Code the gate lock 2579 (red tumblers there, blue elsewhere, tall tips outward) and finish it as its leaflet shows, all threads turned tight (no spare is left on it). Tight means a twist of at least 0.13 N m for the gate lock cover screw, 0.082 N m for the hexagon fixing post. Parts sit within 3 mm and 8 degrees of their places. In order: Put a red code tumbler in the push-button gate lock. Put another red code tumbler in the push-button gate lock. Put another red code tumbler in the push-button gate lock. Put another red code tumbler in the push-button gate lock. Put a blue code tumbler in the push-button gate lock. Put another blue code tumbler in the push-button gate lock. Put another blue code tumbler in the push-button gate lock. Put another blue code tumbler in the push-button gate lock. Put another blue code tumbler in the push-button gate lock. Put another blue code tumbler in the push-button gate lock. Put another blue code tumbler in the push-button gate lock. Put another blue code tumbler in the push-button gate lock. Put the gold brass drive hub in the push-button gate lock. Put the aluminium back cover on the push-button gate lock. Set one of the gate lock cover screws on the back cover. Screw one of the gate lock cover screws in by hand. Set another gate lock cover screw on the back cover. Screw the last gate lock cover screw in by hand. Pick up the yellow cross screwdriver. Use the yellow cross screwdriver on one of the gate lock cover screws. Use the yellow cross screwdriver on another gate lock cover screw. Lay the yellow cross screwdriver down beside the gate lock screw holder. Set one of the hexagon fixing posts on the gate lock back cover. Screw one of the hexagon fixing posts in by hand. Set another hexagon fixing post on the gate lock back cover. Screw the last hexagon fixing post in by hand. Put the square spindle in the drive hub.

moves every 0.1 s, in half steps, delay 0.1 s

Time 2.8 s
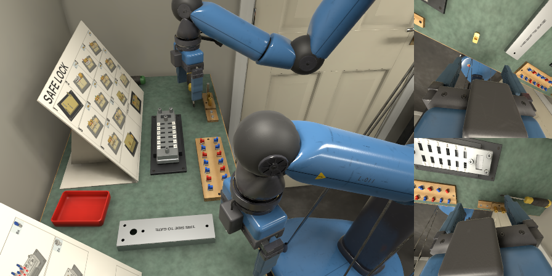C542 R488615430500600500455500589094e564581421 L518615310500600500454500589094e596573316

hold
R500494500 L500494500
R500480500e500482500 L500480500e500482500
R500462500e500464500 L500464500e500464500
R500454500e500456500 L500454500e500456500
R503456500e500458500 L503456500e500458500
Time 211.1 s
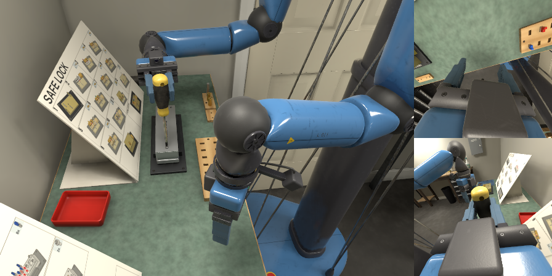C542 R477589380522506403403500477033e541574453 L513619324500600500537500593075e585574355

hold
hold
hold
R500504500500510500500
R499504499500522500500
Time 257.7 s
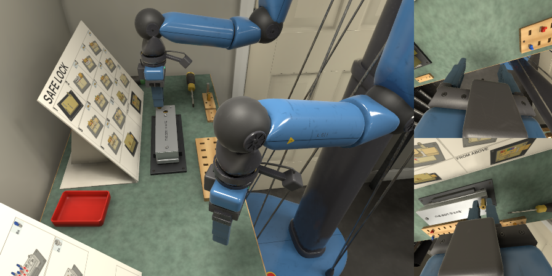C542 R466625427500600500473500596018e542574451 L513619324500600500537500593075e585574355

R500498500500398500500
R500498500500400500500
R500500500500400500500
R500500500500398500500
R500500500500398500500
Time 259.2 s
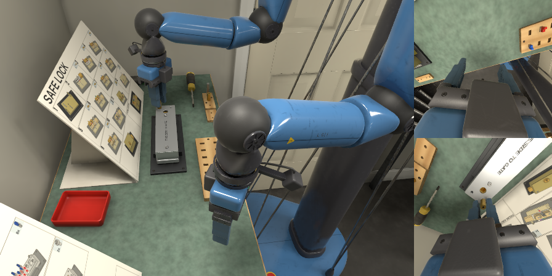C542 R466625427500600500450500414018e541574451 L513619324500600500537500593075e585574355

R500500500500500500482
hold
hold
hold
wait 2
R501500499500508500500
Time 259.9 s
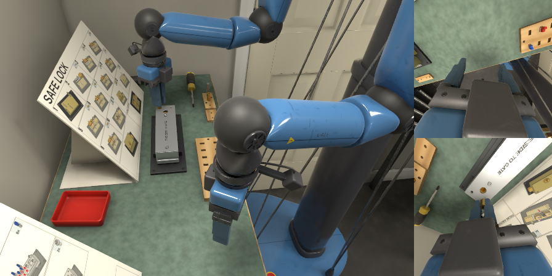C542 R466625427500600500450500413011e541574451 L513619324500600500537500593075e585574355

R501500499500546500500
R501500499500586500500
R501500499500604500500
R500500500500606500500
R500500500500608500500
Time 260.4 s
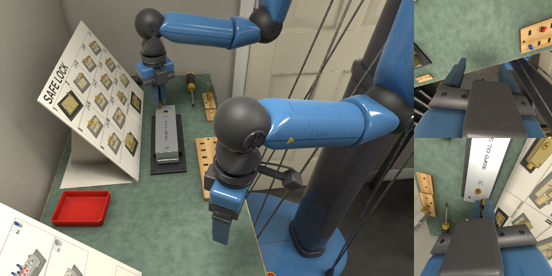C542 R466625427500600499407500462011e542574451 L513619324500600500537500593075e585574355

R500500500500608500500
R500500500501608499500
R500500500501608499500
R500500500500608500500
R500500500500608500500
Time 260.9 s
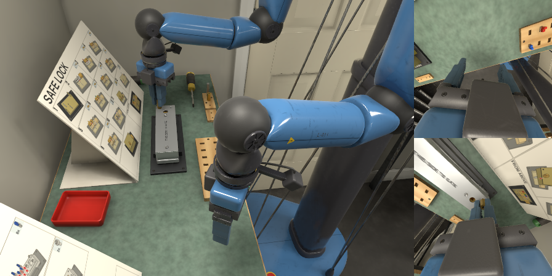C542 R466625427500600500421500561011e542574451 L513619324500600500537500593075e585574355

R500500500500606500500
R500498500500608500500
R500498500500608500500
R500498500500608500500
R500498500500608500500
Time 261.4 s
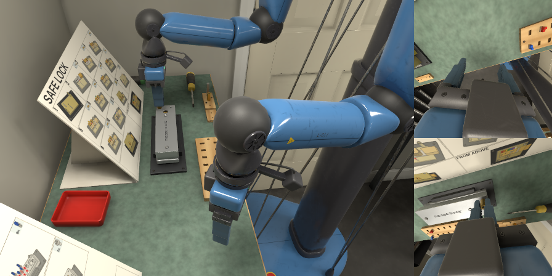C542 R466625427500600500513500599011e542574451 L513619324500600500537500593075e585574355

R500498500500604500500
R500498500500592500500
R500498500500582500500
R500498500500576500500
R500498500500576500500
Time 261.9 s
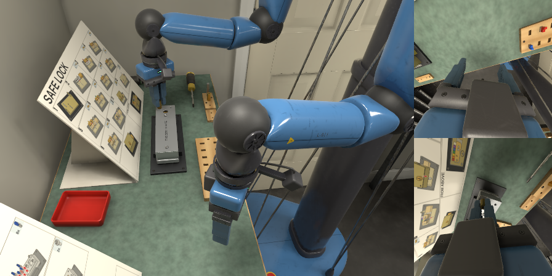C542 R466625426500600500586500551011e542574451 L513619324500600500537500593075e585574355

R500498500500576500500
R500498500500570500500
R500498500500544500500
hold
hold
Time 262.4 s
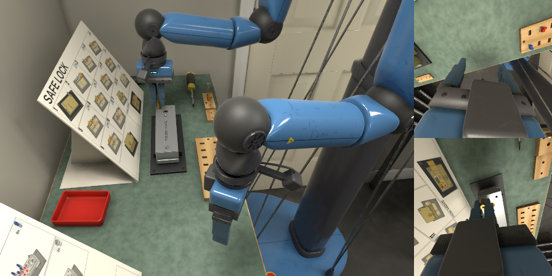C542 R466625426500600500600500499011e541574451 L513619324500600500537500593075e585574355

R500498500500502500510
R500498500500502500507
hold
hold
hold
hold
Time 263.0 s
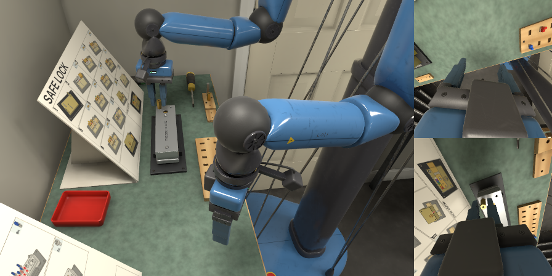C542 R466625426500600500600500498018e541574451 L513619324500600500537500593075e585574355

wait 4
R501502501
hold
hold
hold
R500476500
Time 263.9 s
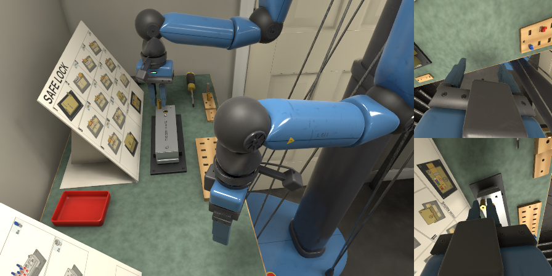C542 R466626427500600500600500498018e542574451 L513619324500600500537500593075e585574355

R504456501500494500503
R520466514500466500500
R538484530500436500500
R547494535500422500500
R551498537500416500500
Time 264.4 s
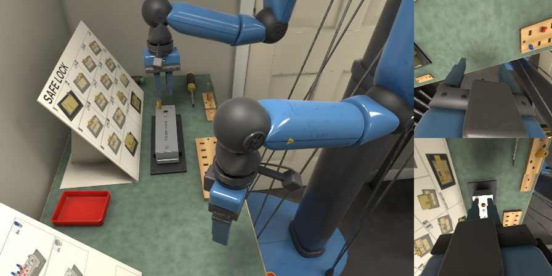C542 R473619432500600500592500539021e548575454 L513619324500600500537500593075e585574355

R552500538500414500500
R549500538500414500500
R548502537501414499500
R548502537501414499500
R551500537500414500500
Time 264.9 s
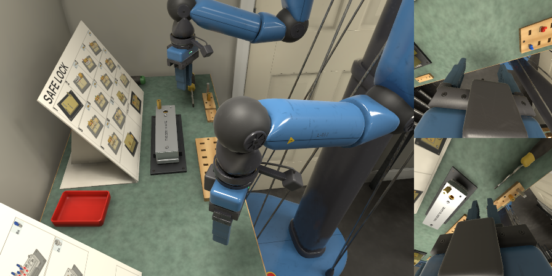C542 R487619443500600500533500594021e564575458 L513619324500600500537500593075e585574355

R551500537500414500500
R549500538501414499500
R548500537503414500500
R544506533501414501500
R537514528500414500500
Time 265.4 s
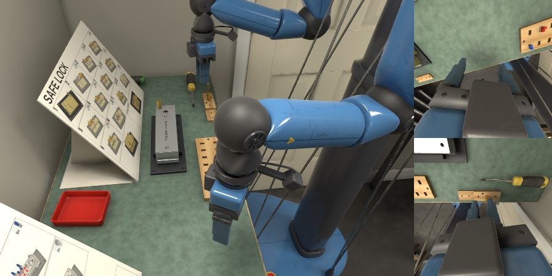C542 R500619453500600500453500588021e579573458 L513619324500600500537500593075e585574355

R524528518501420499500
R511538508500428500500
R504538504500442500500
R500530500501456501500
R499518499501472501500
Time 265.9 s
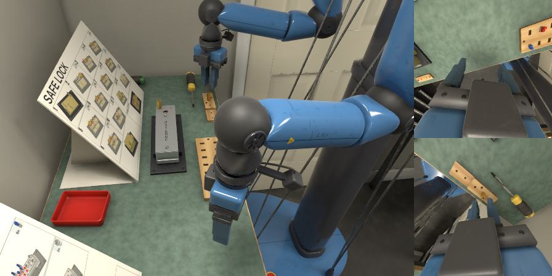C542 R504628455500600500410500544021e584572457 L513619324500600500537500593075e585574355

R500508500500486500500
R500502500
hold
R500500500500500500500
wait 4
R500518500
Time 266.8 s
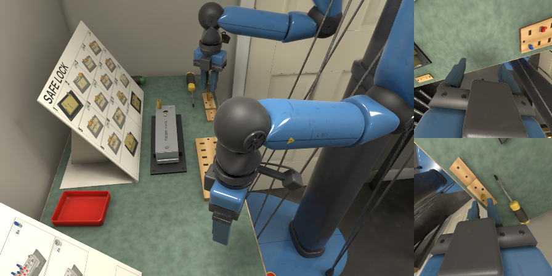C542 R504629455500600500407500538021e584572457 L513619324500600500537500593075e585574355

R500534500
R500534500
R500528500
R500516500
hold
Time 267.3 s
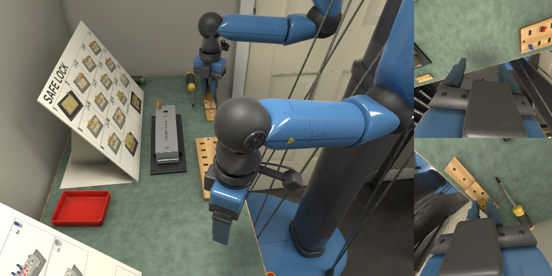C542 R504637455500600500407500538021e583572457 L513619324500600500537500593075e585574355

hold
R500500500500500500479
hold
hold
R500498500
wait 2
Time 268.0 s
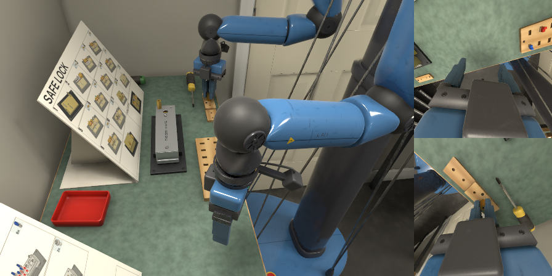C542 R504637455500600500407500538011e583572457 L513619324500600500537500593075e585574355

hold
hold
R500476500
R500448500
R499428499500498500500
R496418496500492500500
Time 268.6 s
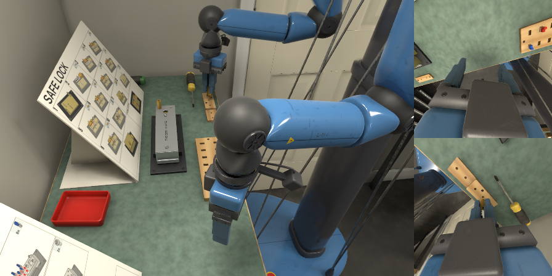C542 R503627455500600500407500537011e584572457 L513619324500600500537500593075e585574355

R483434483501468499500
R467460470501442499500
R456482462500426500500
R452496458499420499500
R453500456499416499500
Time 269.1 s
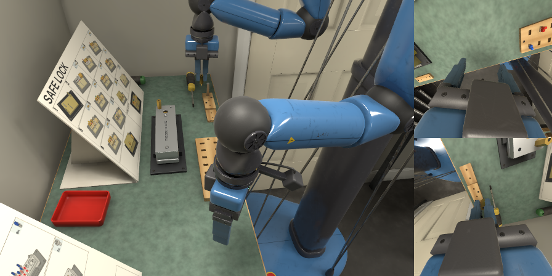C542 R495617447500600500401500483011e572574459 L513619324500600500537500593075e585574355

R453498456499416501500
R453498456499416501500
R453498456500416500500
R453500456500414500500
R453500456499416501500
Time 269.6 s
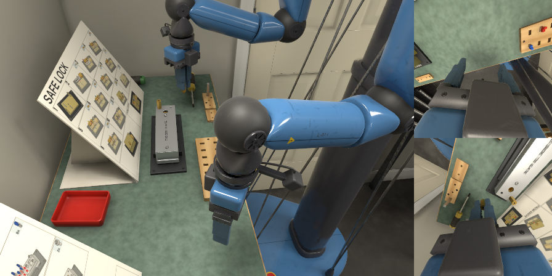C542 R481617434500600501446501416011e556576456 L513619324500600500537500593075e585574355

R460504463499422501500
R470510470500430500500
R483518483500444500500
R493520493499458501500
R500516500499472501500
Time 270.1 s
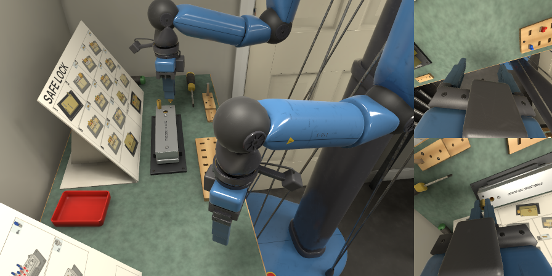C542 R474621427500600500504500400011e549575453 L513619324500600500537500593075e585574355

R501510501500486500500
hold
hold
hold
hold
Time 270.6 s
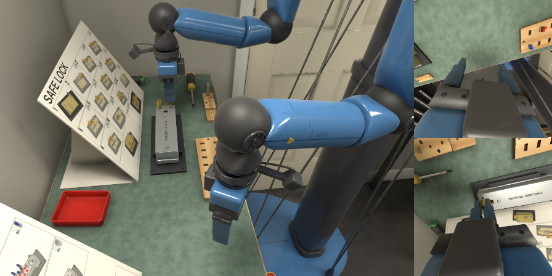C542 R474622428500600500510500401011e549575454 L513619324500600500537500593075e585574355

hold
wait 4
R500508500
R500514500
R500514500
R500510500
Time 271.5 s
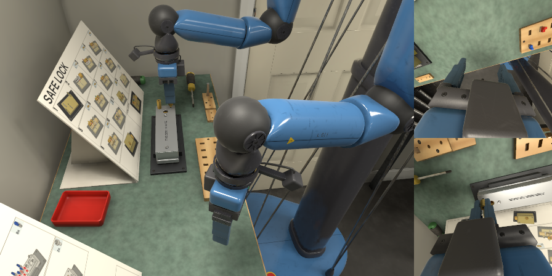C542 R474624428500600500510500401011e549575454 L513619324500600500537500593075e585574355

R501506501
hold
hold
R500502500500542500500
R500502500500586500500
R500502500500600500500
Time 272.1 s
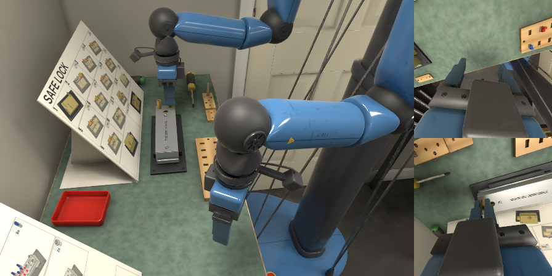C542 R474625428500600500488500401011e549575454 L513619324500600500537500593075e585574355

R500502500500602500500
R500502500500602500500
R500502500500602500500
R500502500500602500500
R500502500500600500500
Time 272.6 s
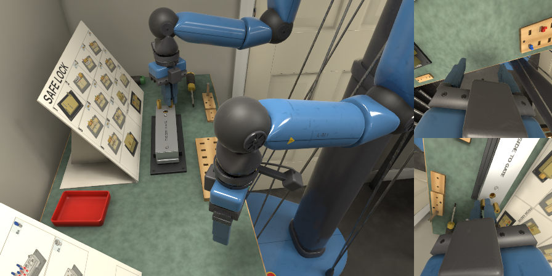C542 R474625428500600500411500454011e549575454 L513619324500600500537500593075e585574355

R501502501500602500500
R501502501500602500500
R501502501500602500500
R501502501500602500500
R501502501500602500500
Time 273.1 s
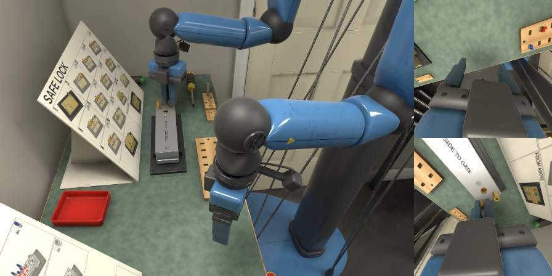C542 R474625428500600500412500548011e549575454 L513619324500600500537500593075e585574355

R501502501500602500500
R501502501500602500500
R503502500500600500500
R503502500500600500500
R503502500500602500500
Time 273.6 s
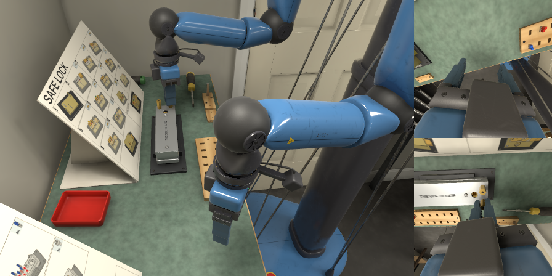C542 R474625428500600500490500600011e550575454 L513619324500600500537500593075e585574355

R503502500500602500500
R503502500499602499500
R503502500499602499500
R503502500500600500500
R501502499500600500500
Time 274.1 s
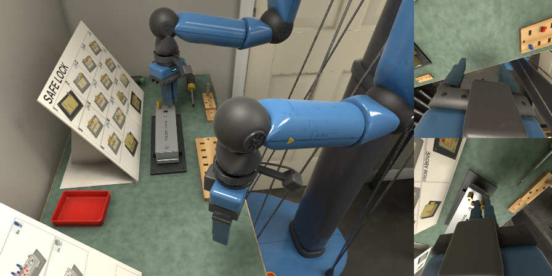C542 R474625428500600500577500564011e550575454 L513619324500600500537500593075e585574355

R501502499499602499500
R501502499499602499500
R501502499500602500500
R501502499500602500500
R501502499500602500500
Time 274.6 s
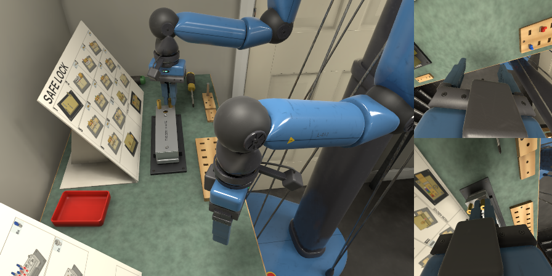C542 R474625428500600500596500472011e549575454 L513619324500600500537500593075e585574355

R501502499500600500500
R501500499500594500500
R500500500500558500500
R500500500500520500500
hold
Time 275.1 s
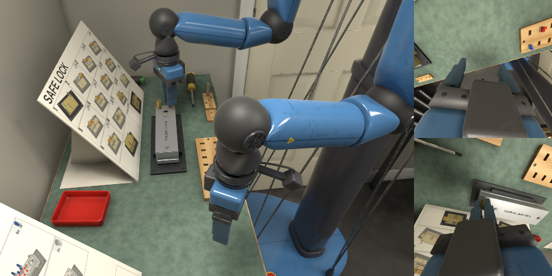C542 R474625428500600500552500415011e549575454 L513619324500600500537500593075e585574355

hold
R500502500500500500510
R500502500500500500507
hold
hold
hold
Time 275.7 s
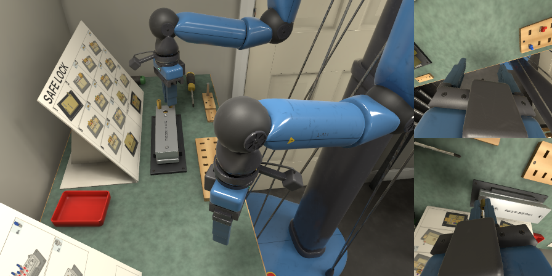C542 R474625428500600500551500414018e549575454 L513619324500600500537500593075e585574355

hold
R501498499500492500500
R501498499500456500500
R500498500500418500500
R500500500500402500500
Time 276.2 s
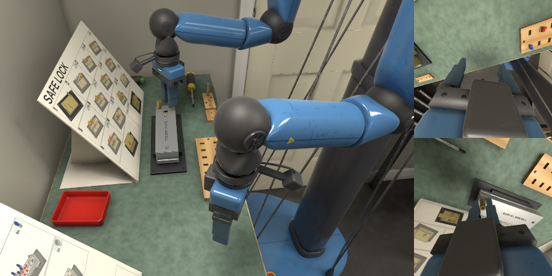C542 R474625428500600500577500436018e549575454 L513619324500600500537500593075e585574355

R500500500500398500500
R500500500499398499500
R500500500499400499500
R500500500500400500500
R501500501500398500500
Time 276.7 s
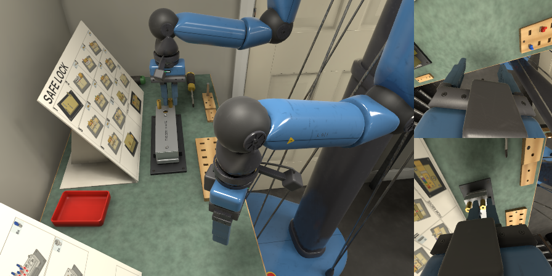C542 R474625428500600500596500528018e549575454 L513619324500600500537500593075e585574355

R501498501500398500500
R500498500500398500500
R500500500500398500500
R500500500500400500500
R500500500500400500500
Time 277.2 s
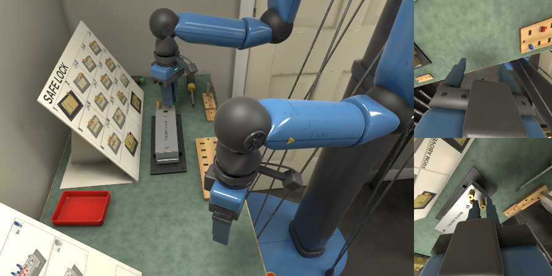C542 R474625428500600500530500595018e549575454 L513619324500600500537500593075e585574355

R500500500500398500500
R500500500500398500500
R500500500500398500500
R500500500500398500500
R500498500500398500500
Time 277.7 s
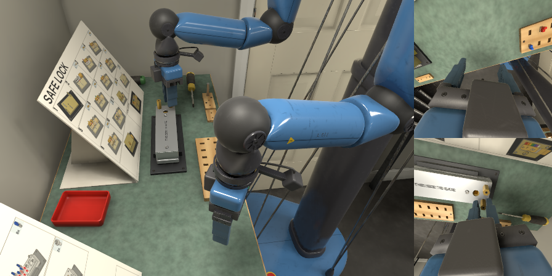C542 R474625428500600500437500577018e550575454 L513619324500600500537500593075e585574355

R500498500500400500500
R500500500500400500500
R500500500500398500500
R500500500500398500500
R500500500500398500500
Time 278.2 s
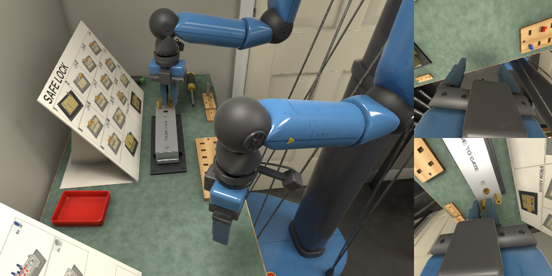C542 R474625428500600500400500490018e549575454 L513619324500600500537500593075e585574355

R500500500500400500500
R500498500500400500500
R500498500500402500500
R500498500500428500500
R500498500500458500500
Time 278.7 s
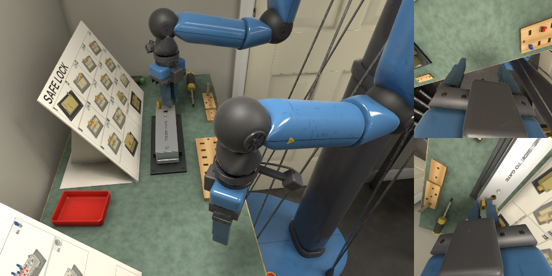C542 R474625428500600500444500417018e549575454 L513619324500600500537500593075e585574355

R500500500499480501500
R500500500
R501500501500500500500
R500498500500500500482
hold
R500500500
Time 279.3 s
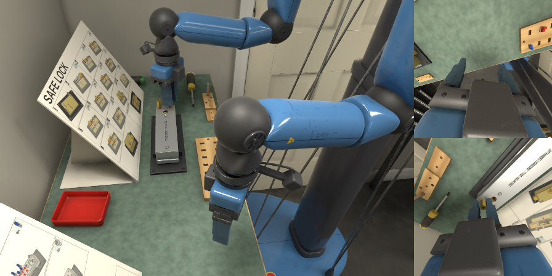C542 R474625428500600500452500412018e549575454 L513619324500600500537500593075e585574355

hold
hold
hold
R500500500501508499500
R500500500500546500500
R500500500500584500500
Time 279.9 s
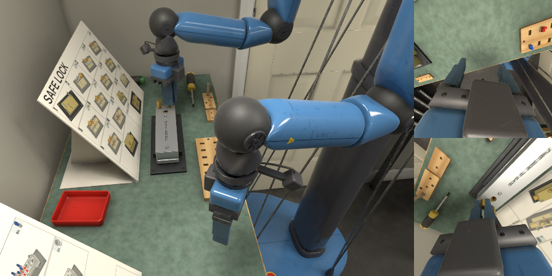C542 R474625428500600500445500416011e549575454 L513619324500600500537500593075e585574355

R500500500500600500500
R500500500500604500500
R500500500500604500500
R500500500500604500500
R500500500500604500500
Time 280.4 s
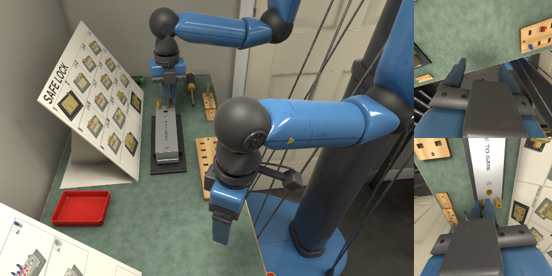C542 R474625428500600500400500498011e549575454 L513619324500600500537500593075e585574355

R500500500500604500500
R500500500500604500500
R500500500500604500500
R500500500500604500500
R500500500500604500500
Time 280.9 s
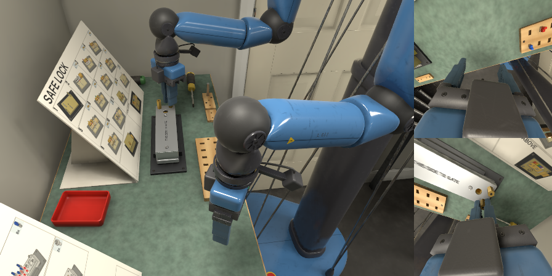C542 R474625428500600500445500583011e549575454 L513619324500600500537500593075e585574355

R500500500500604500500
R500500500500604500500
R500500500500604500500
R500500500500604500500
R500500500500604500500
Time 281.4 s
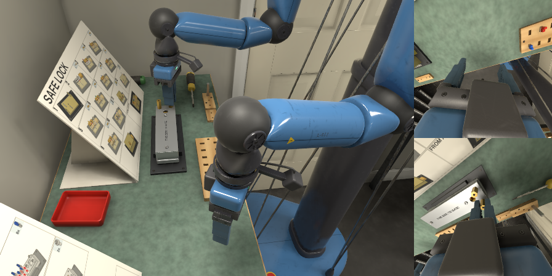C542 R474625428500600500541500591011e549575454 L513619324500600500537500593075e585574355

R500500500500604500500
R500500500500604500500
R500500500500604500500
R500500500500604500500
R500500500500604500500
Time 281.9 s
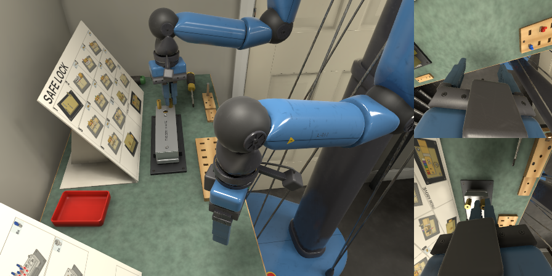C542 R474625428500600500599500514011e549575454 L513619324500600500537500593075e585574355

R500500500500604500500
R500500500500604500500
R500500500500604500500
R500500500500596500500
R500500500500558500500
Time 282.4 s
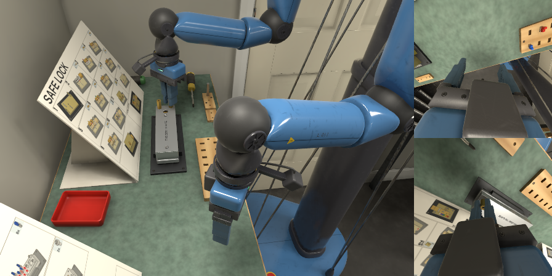C542 R474625428500600500565500424011e549575454 L513619324500600500537500593075e585574355

R500500500500520500500
hold
hold
R500500500500500500510
R500500500500500500507
hold
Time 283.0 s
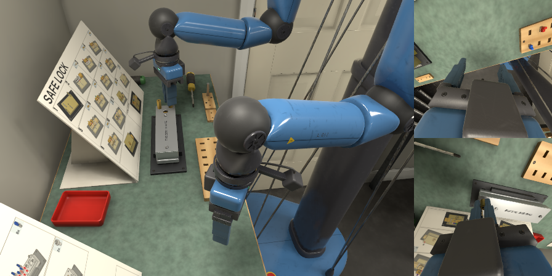C542 R474625428500600500551500414011e549575454 L513619324500600500537500593075e585574355

hold
R500498500500492500500
R500498500500456500500
R500500500500418500500
R500500500500402500500
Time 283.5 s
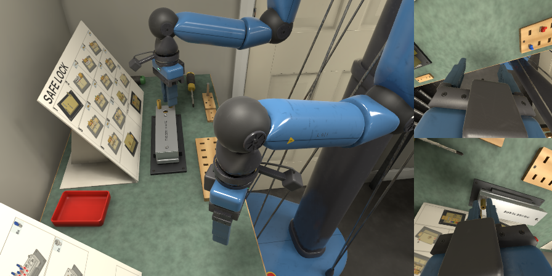C542 R474625428500600500570500429018e549575454 L513619324500600500537500593075e585574355

R500500500500398500500
R500500500500398500500
R500500500500400500500
R500498500500400500500
R500498500500398500500
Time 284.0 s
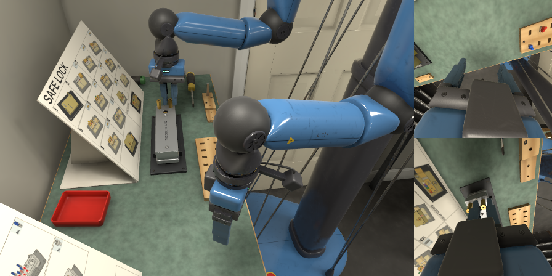C542 R474625428500600500598500518018e549575454 L513619324500600500537500593075e585574355

R501500501500398500500
R501500501500398500500
R500500500500398500500
R500500500500400500500
R500500500500400500500
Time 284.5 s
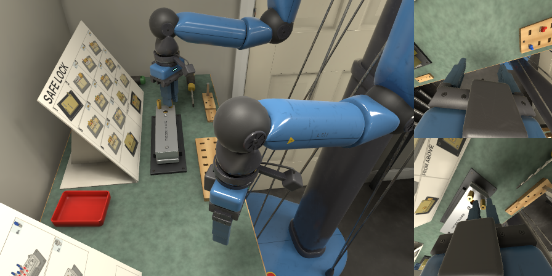C542 R474625428500600500539500592018e549575454 L513619324500600500537500593075e585574355

R500500500500398500500
R500498500500398500500
R501498499500400500500
R501500499500398500500
R500500500500398500500
